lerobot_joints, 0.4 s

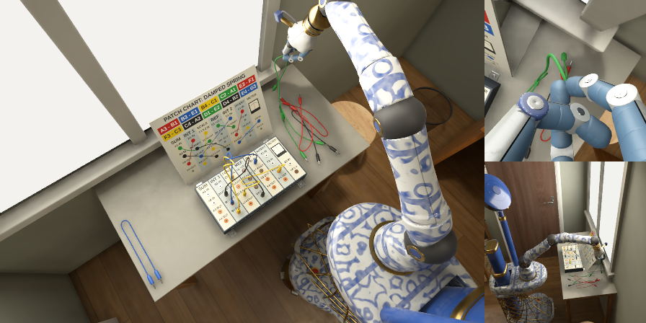R joints -1 45 -25 50 34 73 69, 716 -64 261, 33 16 -93, 3 -99 -16, 11, tips 0 28 102, 2 7 144, -4 -3 144. Torso joints 459. Base. Camera 263 434 995, 30 -22 -93, -58 -82 1
{"j1.pos": -0.7, "j2.pos": 45.3, "j3.pos": -25.4, "j4.pos": 49.9, "j5.pos": 33.5, "j6.pos": 72.8, "j7.pos": 68.7, "grip.pos": 8, "thumb_x.pos": 0.0, "thumb_y.pos": 28.4, "thumb_z.pos": 102.2, "index_x.pos": 1.9, "index_y.pos": 6.8, "index_z.pos": 144.3, "middle_x.pos": -4.4, "middle_y.pos": -2.8, "middle_z.pos": 143.6, "t1.pos": 459.1, "forward.pos": 0.0, "left.pos": 0.0, "turn_left.pos": 0.0}

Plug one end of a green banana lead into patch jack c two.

{"j1.pos": -0.7, "j2.pos": 41.9, "j3.pos": -25.4, "j4.pos": 48.8, "j5.pos": 33.6, "j6.pos": 73.8, "j7.pos": 69.8, "grip.pos": 6, "thumb_x.pos": 0.0, "thumb_y.pos": 28.2, "thumb_z.pos": 102.0, "index_x.pos": 3.6, "index_y.pos": 1.8, "index_z.pos": 144.2, "middle_x.pos": -3.2, "middle_y.pos": 2.7, "middle_z.pos": 144.0, "t1.pos": 459.1, "forward.pos": 0.0, "left.pos": 0.0, "turn_left.pos": 0.0}
